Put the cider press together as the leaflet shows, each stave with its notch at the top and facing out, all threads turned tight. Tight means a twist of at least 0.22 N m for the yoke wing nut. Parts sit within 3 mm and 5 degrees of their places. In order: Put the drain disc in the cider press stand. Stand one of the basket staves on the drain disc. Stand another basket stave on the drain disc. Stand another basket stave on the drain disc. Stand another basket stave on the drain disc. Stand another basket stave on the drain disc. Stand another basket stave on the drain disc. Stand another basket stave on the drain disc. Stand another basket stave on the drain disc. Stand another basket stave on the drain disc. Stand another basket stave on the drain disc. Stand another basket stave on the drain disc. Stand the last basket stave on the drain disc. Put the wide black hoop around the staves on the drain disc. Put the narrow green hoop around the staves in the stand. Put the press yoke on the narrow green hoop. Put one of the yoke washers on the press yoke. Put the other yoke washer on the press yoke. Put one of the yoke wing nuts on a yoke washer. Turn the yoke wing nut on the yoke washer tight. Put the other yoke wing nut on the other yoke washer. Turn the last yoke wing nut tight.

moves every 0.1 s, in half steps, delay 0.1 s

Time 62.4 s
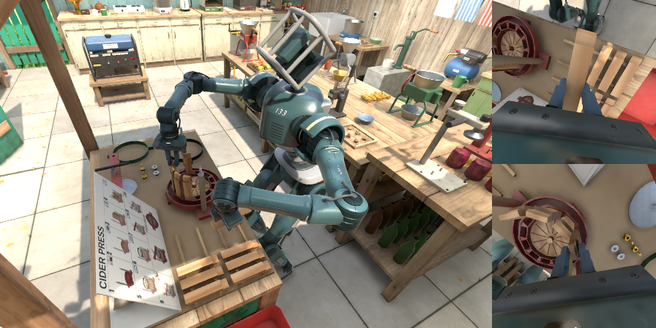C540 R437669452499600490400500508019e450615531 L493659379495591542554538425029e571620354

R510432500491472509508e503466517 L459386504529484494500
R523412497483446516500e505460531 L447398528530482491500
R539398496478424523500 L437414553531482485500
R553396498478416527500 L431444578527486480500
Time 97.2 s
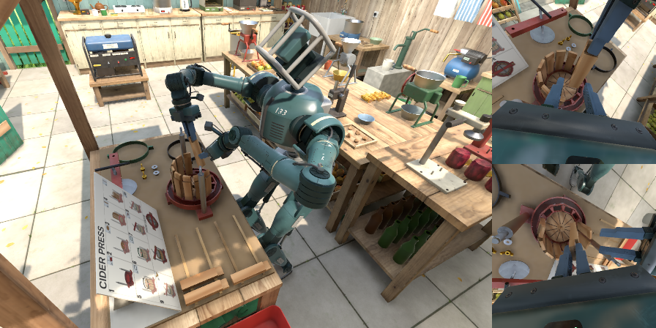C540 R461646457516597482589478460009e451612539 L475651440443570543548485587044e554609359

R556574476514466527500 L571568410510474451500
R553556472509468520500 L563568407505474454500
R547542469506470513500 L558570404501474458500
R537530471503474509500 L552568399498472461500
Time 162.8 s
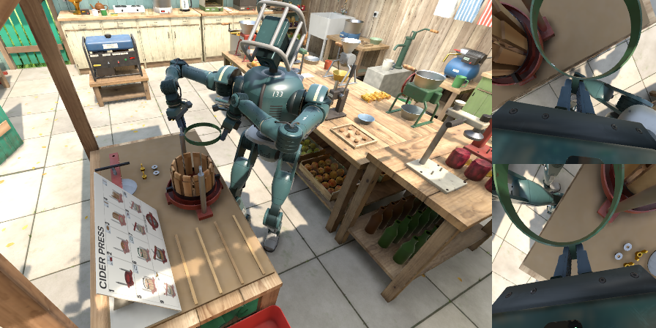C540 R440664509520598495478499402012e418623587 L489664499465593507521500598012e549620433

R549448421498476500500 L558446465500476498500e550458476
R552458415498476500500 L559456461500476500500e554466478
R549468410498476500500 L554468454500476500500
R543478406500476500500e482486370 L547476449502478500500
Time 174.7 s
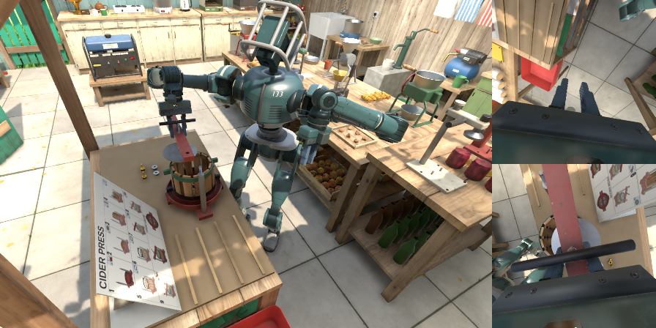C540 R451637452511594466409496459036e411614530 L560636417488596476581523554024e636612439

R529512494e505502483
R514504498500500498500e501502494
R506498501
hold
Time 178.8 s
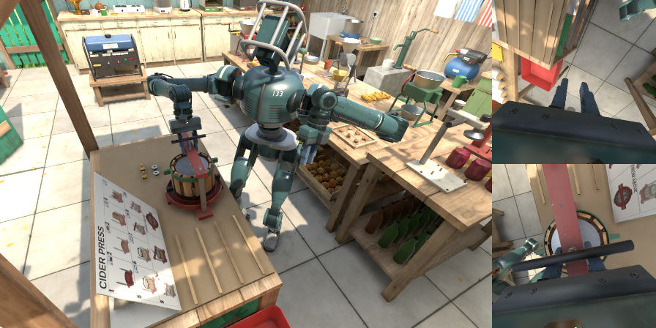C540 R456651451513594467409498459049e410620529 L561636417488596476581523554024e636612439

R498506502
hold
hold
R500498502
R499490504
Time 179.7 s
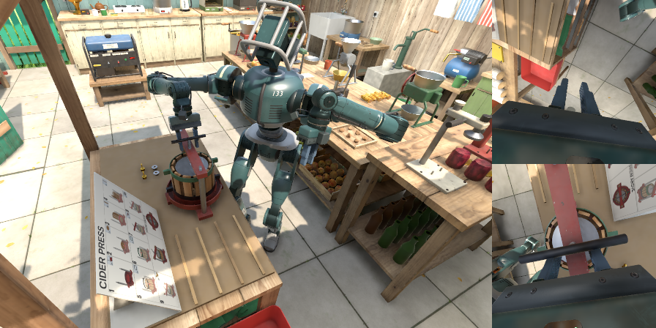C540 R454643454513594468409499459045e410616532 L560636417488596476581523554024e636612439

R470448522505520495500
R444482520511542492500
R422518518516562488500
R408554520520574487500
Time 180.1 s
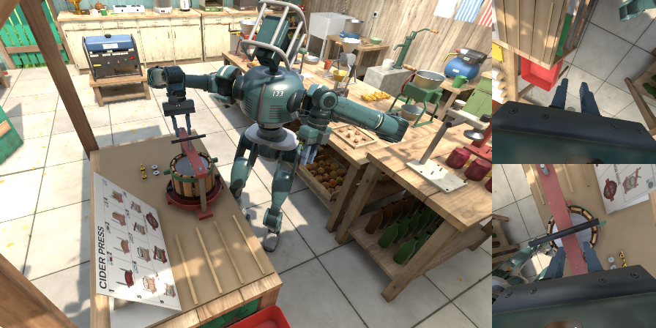C540 R444639458511595471401507486035e409615537 L561636417488596476581523554024e636612439

R405572526520580487500
R410584530518580487500
R418588534516580488500
R423596537518582491500
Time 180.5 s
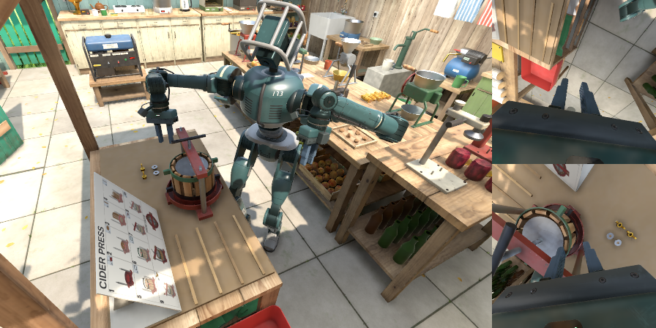C540 R424656464507598480412515545035e408621546 L560636417488596476581523554024e636612439

R431598540517584493500e501518535
R441600539517584495500e500516528
R449598539517582497500e501516520
R462594535514578498500
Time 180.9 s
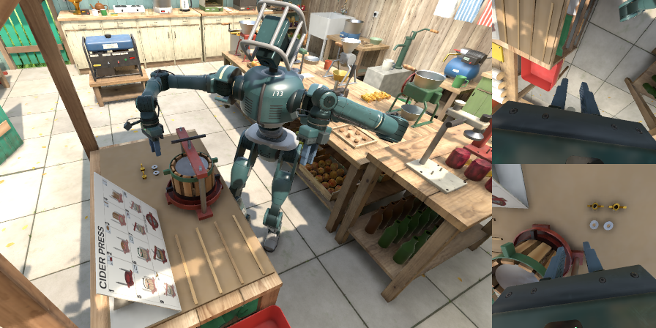C540 R412675471503599489450511586035e408625552 L561636417488596476581523554024e636612439

R471588528512574500500
R482578522512564500500
R490560513510550502500
R497538508506532501500
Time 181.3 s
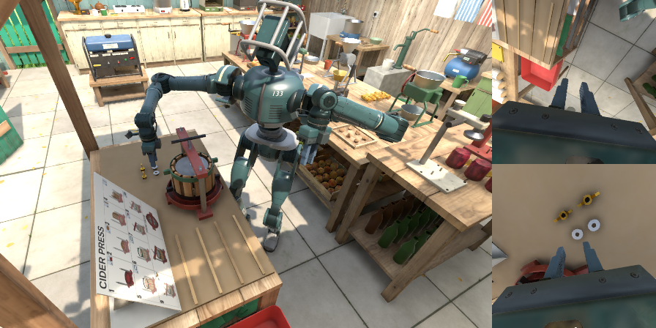C540 R407693477501600498498502600035e408629552 L560636417488596476581523554024e636612439

R497518504502516500500
hold
hold
hold
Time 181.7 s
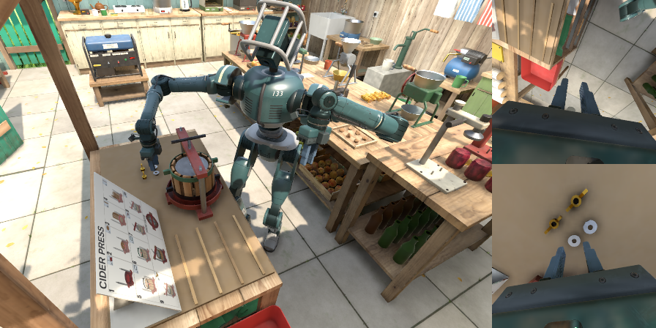C540 R406696477500600500509500600035e408629551 L561636417488596476581523554024e636612439

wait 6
R500502498
hold
hold
hold
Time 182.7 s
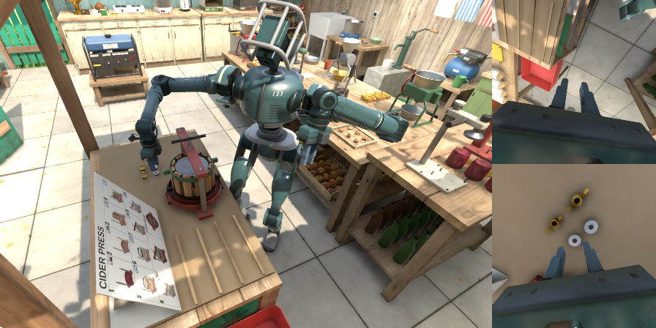C540 R406697477500600500509500600035e408629551 L560636417488596476581523554024e636612439

R500508500
R500516500
R500530500
R500540500
R500542500
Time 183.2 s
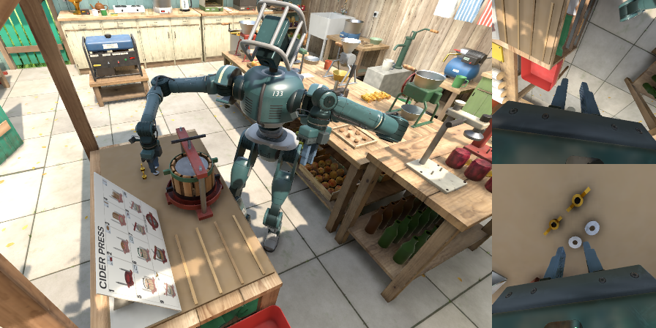C540 R406701477500600500509500600035e408631550 L561636417488596476581523554024e636612439

R500532500
R500520500
R500510500
hold
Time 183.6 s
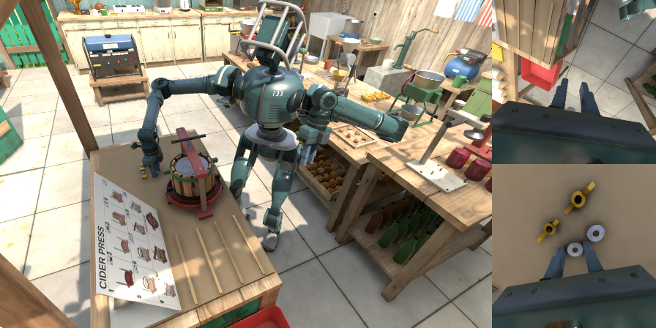C540 R406707477500600500509500600035e408633549 L560636417488596476581523554024e636612439

hold
R500498500500500500484
hold
hold
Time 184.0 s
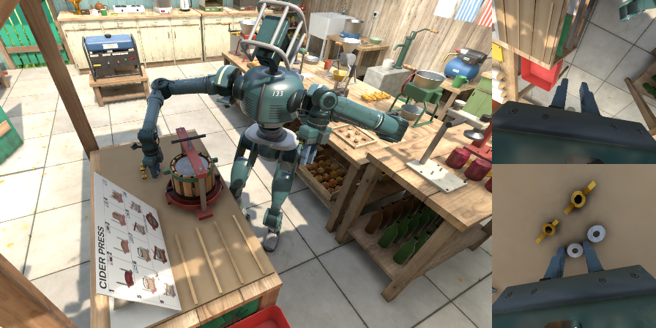C540 R406707477500600500509500600025e408633549 L561636417488596476581523554024e636612439

hold
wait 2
R500492500500500500492
R500482500500502500500
R499460496500504500500
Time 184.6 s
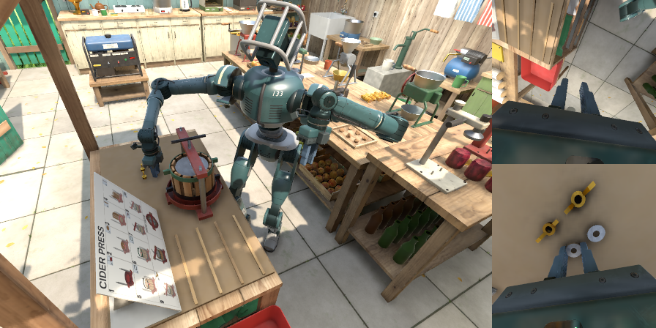C540 R406706477500600500510500600025e408632550 L560636417488596476581523554024e636612439

R498442488500506498500
R497428469499514496500
R498422451499520494500
R500420435499524494500e501476441
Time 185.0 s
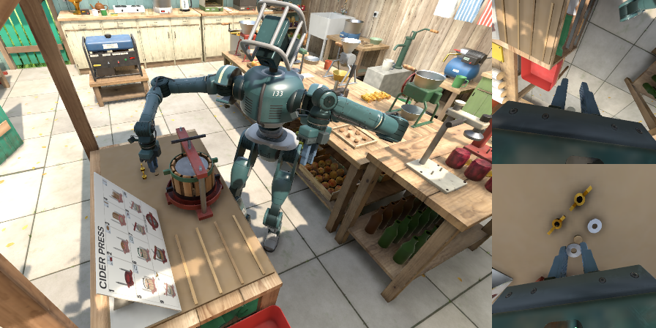C540 R406691471503600499519501598025e408629546 L560636417488596476581523554024e636612439

R506424424501524494500
R513426415501522494500
R524432415501520496500
R533434418501518496500
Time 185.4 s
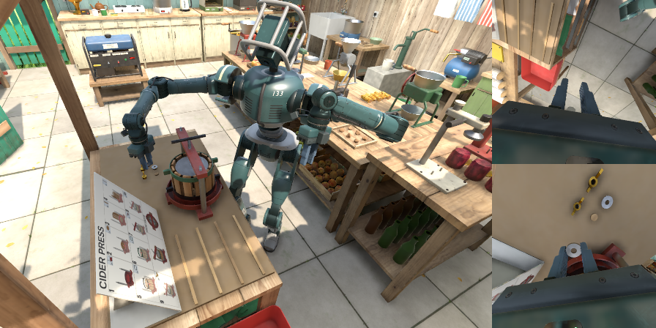C540 R409675454508600498535499594025e410624529 L560636417488596476581523554024e636612439

R541434421500516498500
R550438425500514498500
R560440430500514500500
R569442434500514500500
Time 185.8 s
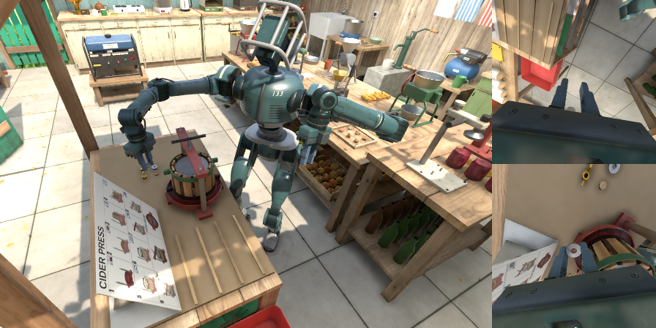C540 R419661438509600498545497589025e417619513 L560636417488596476581523554024e636612439

R574444441500512500500
R581448448500510502500
R586452453500510502500
R591456460502508502500
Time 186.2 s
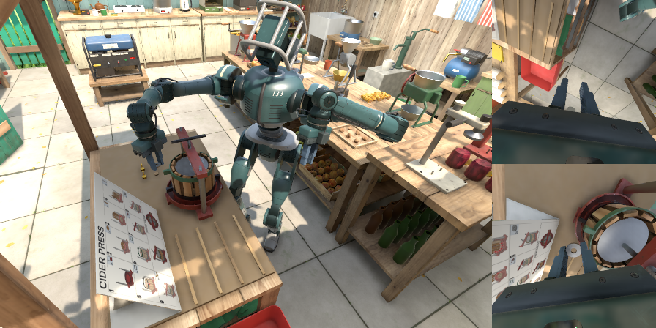C540 R437650427508600498552497585025e426613500 L560636417488596476581523554024e636612439

R592460466501506504500
R593464472501506504500
R588470479501504504500
R579478486499502504500
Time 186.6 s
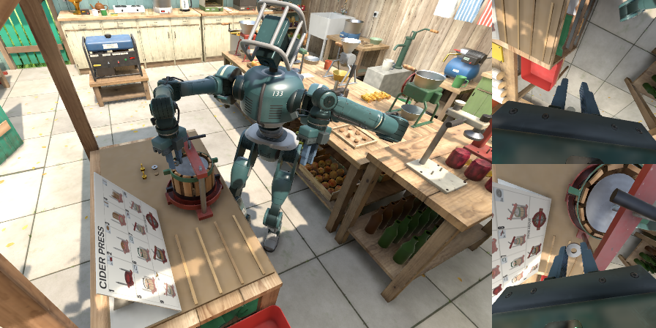C540 R454643421505600499556498583025e436608491 L561636417488596476581523554024e636612439

R570486491499502504500
R557494495501502504500
R543502497501502504500
R525504498
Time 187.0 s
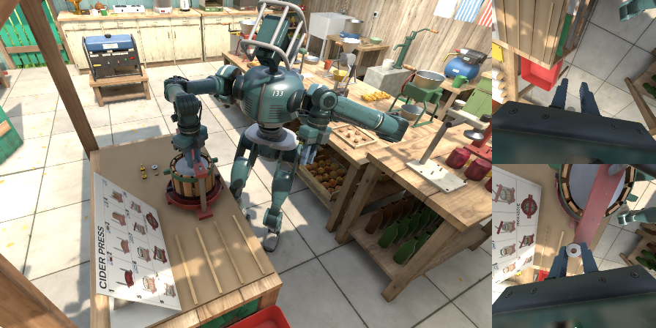C540 R468641419502600500557499582025e443606487 L561636417488596476581523554024e636612439

R510504500
R502502500
hold
hold
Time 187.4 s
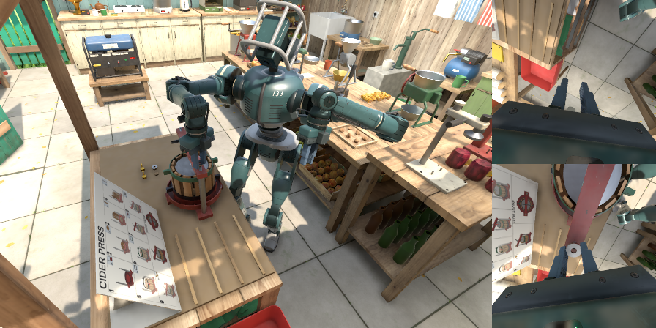C540 R470641419501600500557500582025e443606486 L560636417488596476581523554024e636612439

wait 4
R500502500502500502500
R500506500
R502508500501500504500
R502510500
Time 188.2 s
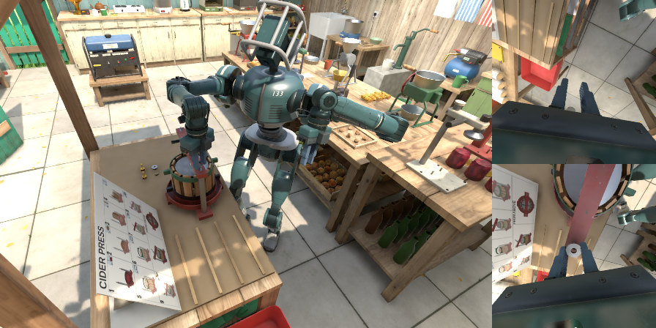C540 R470642419500600500557500582025e444606486 L561636417488596476581523554024e636612439

R502510500502498502500
R500510500
R500508500
hold
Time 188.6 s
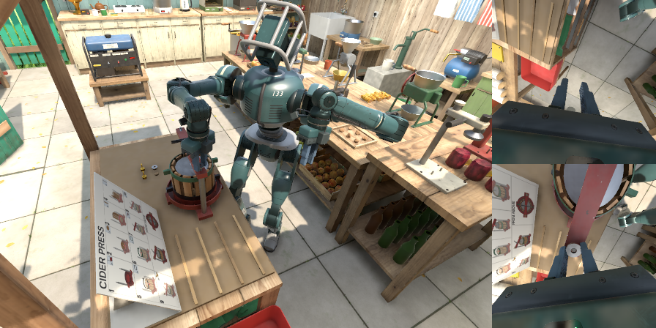C540 R471644419499600501557500582025e444607486 L561636417488596476581523554024e636612439

R500502500
hold
hold
hold
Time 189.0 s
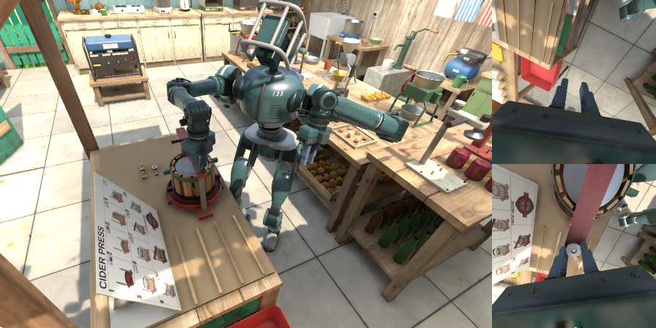C540 R471644419499600501557500582025e444607486 L561636417488596476581523554024e636612439

R498504500
R498508500
R500514502
R500514502500500500512
R498510500
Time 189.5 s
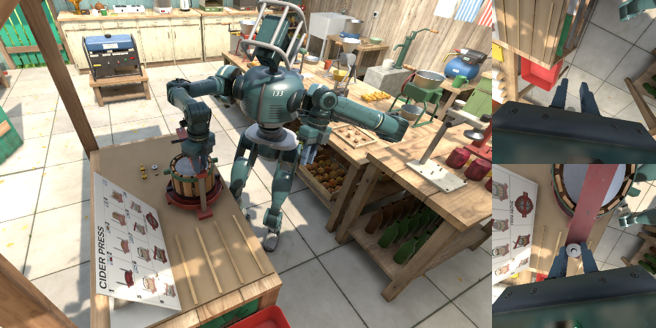C540 R470646419499600501557500582030e443608486 L561636417488596476581523554024e636612439

hold
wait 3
R500504502
R500492502
R496478501502500498507
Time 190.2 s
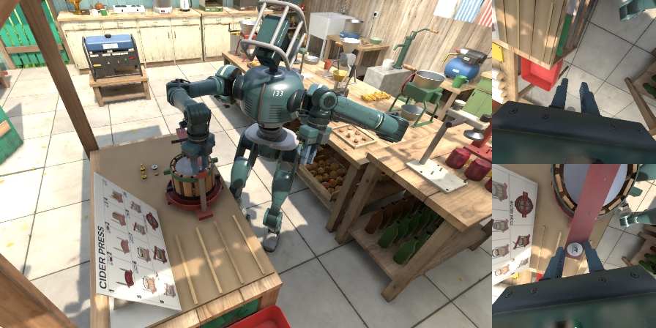C540 R470646419499600501557500582037e443608486 L561636417488596476581523554024e636612439

R473468502499500496500
R446472506497500495500
R417494515497500493500
R397518522497500491500
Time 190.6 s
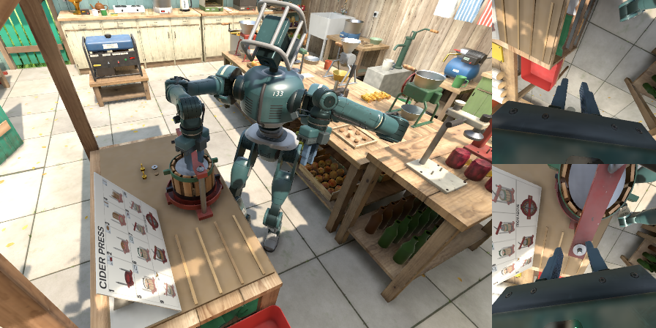C540 R460641421502600500557499582044e438607490 L561636417488596476581523554024e636612439

R388534529497500491500
R389542537499500494500
R396546546499500496500
R403550552
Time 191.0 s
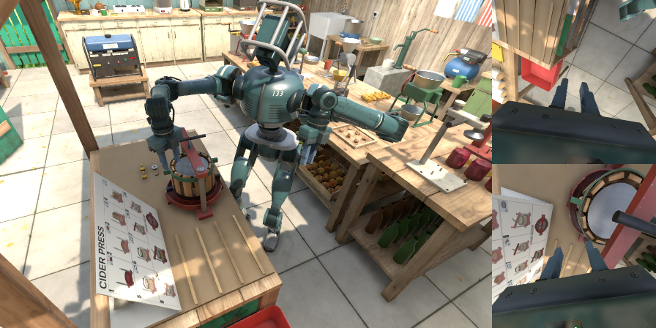C540 R439649427507600498557497582044e425613502 L560636417488596476581523554024e636612439

R407554560498502498500
R412558567
R421558575
R428562582e462522585
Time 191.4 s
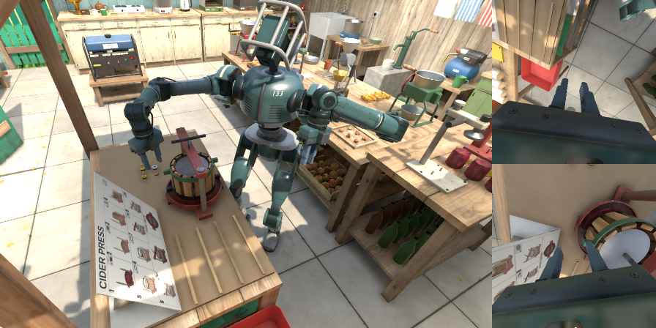C540 R419660440509600497558498582044e414620518 L560636417488596476581523554024e636612439

R438564587
R447564591
R457566594502500502500
R465566596501500504500
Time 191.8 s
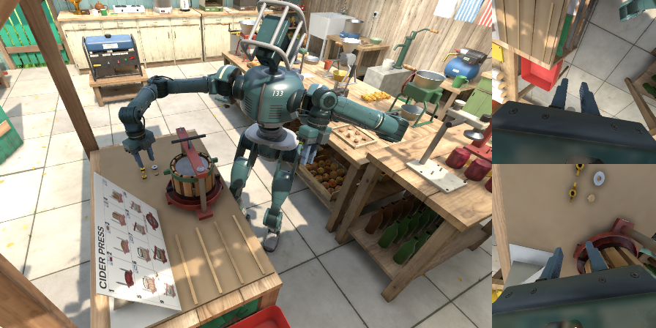C540 R407674459508600497558498582044e408624538 L560636417488596476581523554024e636612439

R475564593503500507500
R482560588
R490558577503500505500
R496554566503500507500
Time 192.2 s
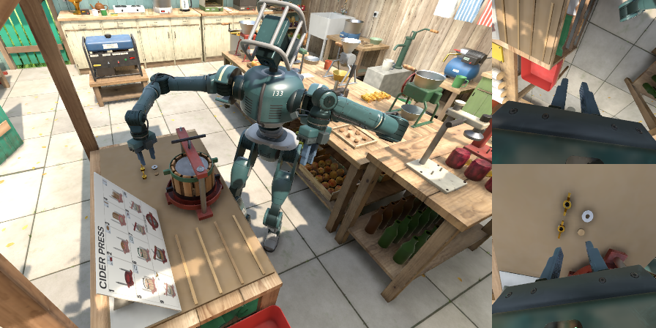C540 R401689480503600498558499582044e408627555 L560636417488596476581523554024e636612439

R501542547
R501530531501500504500
R500514512
hold
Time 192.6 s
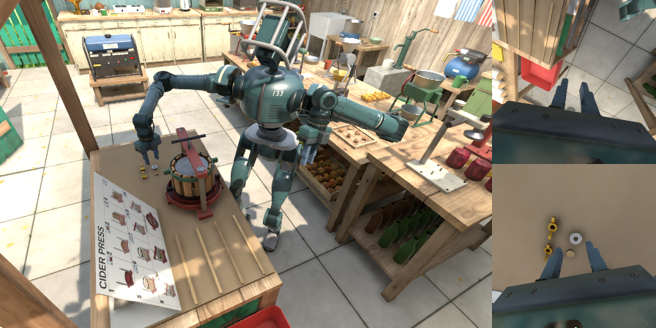C540 R401696488500600499558500582044e409628561 L561636417488596476581523554024e636612439

R500500500
hold
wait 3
R500508500
R500518500
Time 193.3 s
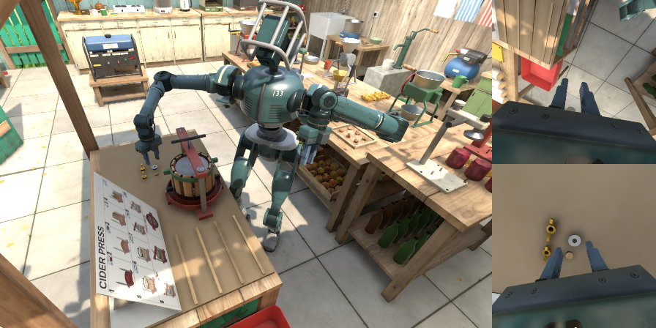C540 R401697488500600500558500582044e409628561 L561636417488596476581523554024e636612439

R500530500
R500540500
R500540500
R500534500
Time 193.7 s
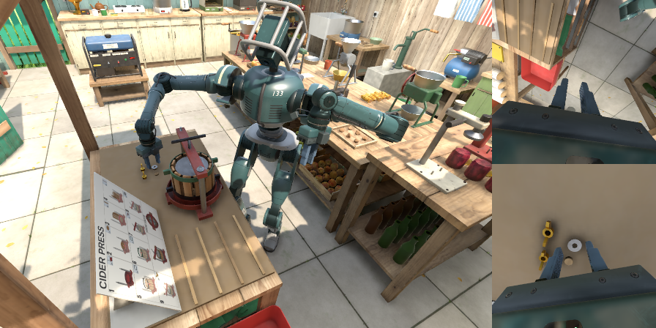C540 R401704487500600500558500581044e408630559 L560636417488596476581523554024e636612439

R500520500
R500510500
hold
hold
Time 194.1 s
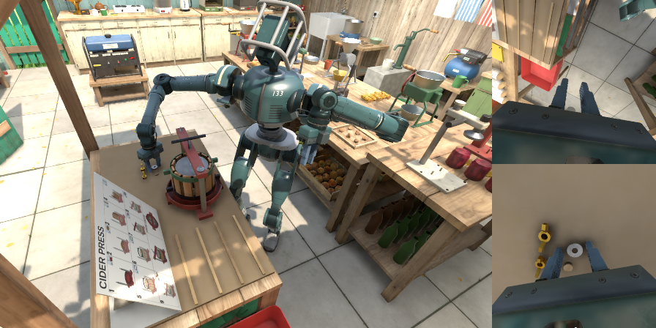C540 R401707487500600500558500581044e408631559 L560636417488596476581523554024e636612439

R500498500500500500474
hold
R500500500
hold
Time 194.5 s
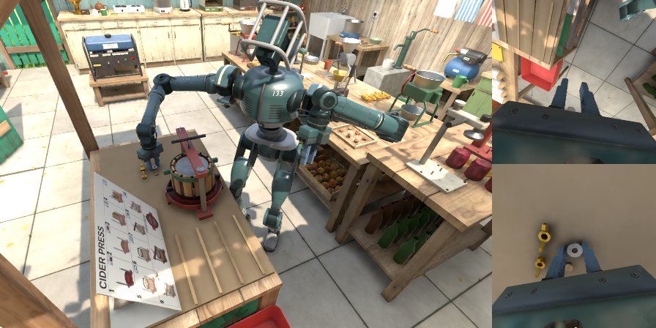C540 R401707487500600500558500581026e408631559 L561636417488596476581523554024e636612439

hold
hold
R500500500500500500491
hold
hold
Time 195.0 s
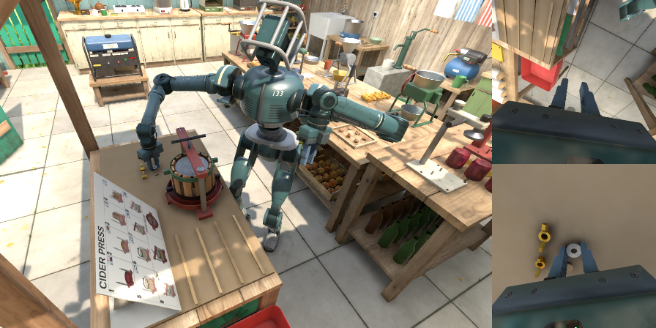C540 R401707487500600500558500581025e408631559 L561636417488596476581523554024e636612439

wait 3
R500492500
R500480500
R502460498499500496500
R503440494497500491500
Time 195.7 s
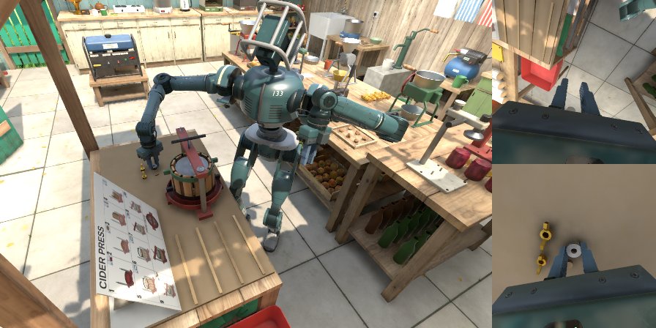C540 R401703487501600499558500581025e409630560 L560636417488596476581523554024e636612439

R508420489496500485500
R513404480495500479500
R520398473495500479500e496478487
R527398468497500481500
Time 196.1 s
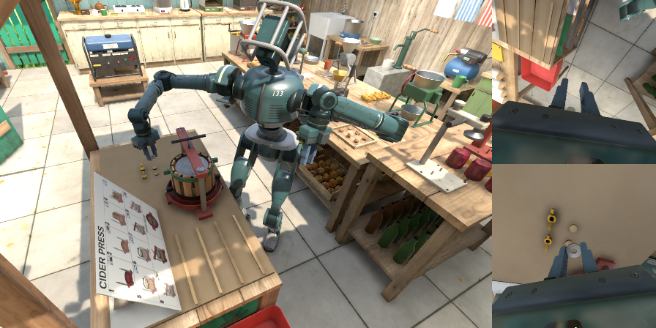C540 R404683484514599496557496582025e408626560 L560636417488596476581523554024e636612439

R534398467498500486500
R541400468498500488500
R549402473
R554406478
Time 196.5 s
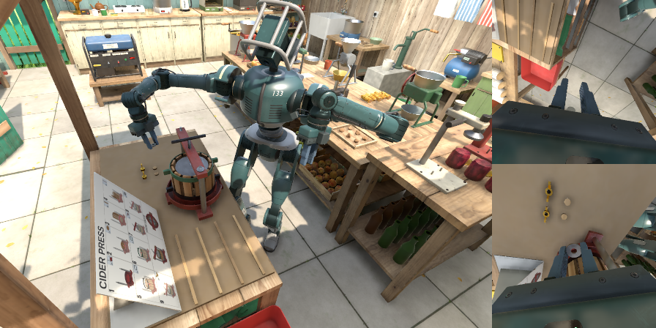C540 R414659477522597494557492582025e408622554 L560636417488596476581523554024e636612439

R563414486502500502500
R568422494503500507500
R570434503502500511500e503468480
R571446511502500514500e503470480
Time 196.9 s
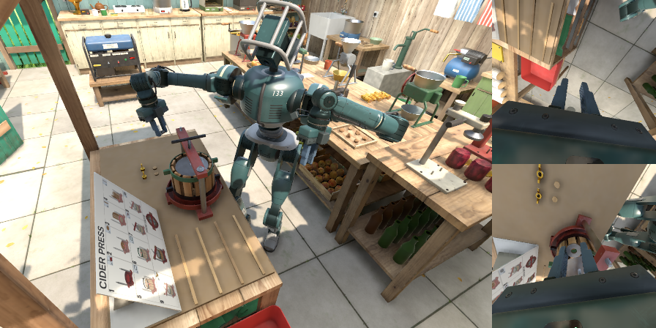C540 R427645476517598495557494582025e408616548 L560636417488596476581523554024e636612439

R566466518503500517500e503478482
R558482519505500517500
R544498519506500515500
R530506515504500515500e504484490
